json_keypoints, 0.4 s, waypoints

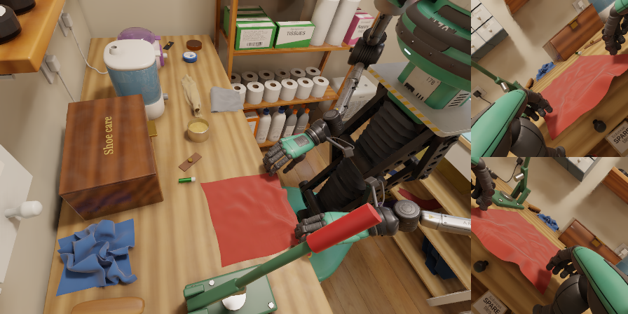R 340 -4 16, 41 8 -91, 89 19 42, 60, tips 15 9 125, 21 84 125, 4 84 126, -13 84 121, -27 86 110. L 336 207 18, 41 -8 -91, -88 20 -42, 59, tips 15 -11 124, 21 -84 125, 4 -86 125, -12 -85 122, -27 -84 111. Base. Camera 647 362 614, -24 -58 -78, -96 27 10
{"right": {"points": [290.6, -13.3, 125.5, 304.2, -11.2, -0.1, 375.0, 4.0, 33.0], "thumb": [15.5, 9.1, 124.6], "index": [21.4, 83.5, 125.3], "middle": [4.5, 83.9, 125.7], "ring": [-12.7, 83.8, 121.3], "little": [-27.1, 86.4, 109.5]}, "left": {"points": [286.5, 217.1, 126.3, 301.2, 214.7, 0.8, 371.4, 199.2, 34.4], "thumb": [14.9, -10.9, 124.2], "index": [21.3, -84.3, 125.3], "middle": [3.8, -86.1, 124.9], "ring": [-12.5, -84.7, 121.6], "little": [-26.6, -83.7, 110.6]}, "base": [0.0, 0.0, 0.000]}

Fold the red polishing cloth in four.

{"right": {"points": [292.7, -4.1, 105.9, 331.8, 2.3, -12.7, 388.7, 12.3, 27.5], "thumb": [14.5, 13.7, 124.2], "index": [20.8, 79.6, 125.4], "middle": [4.5, 81.1, 124.7], "ring": [-12.7, 80.5, 121.3], "little": [-27.1, 83.4, 109.5]}, "left": {"points": [289.2, 211.0, 106.4, 328.8, 204.4, -11.9, 385.2, 194.2, 28.2], "thumb": [15.0, -19.3, 124.2], "index": [21.2, -79.1, 125.3], "middle": [3.8, -82.8, 125.0], "ring": [-12.5, -80.7, 121.6], "little": [-27.7, -84.1, 108.8]}}
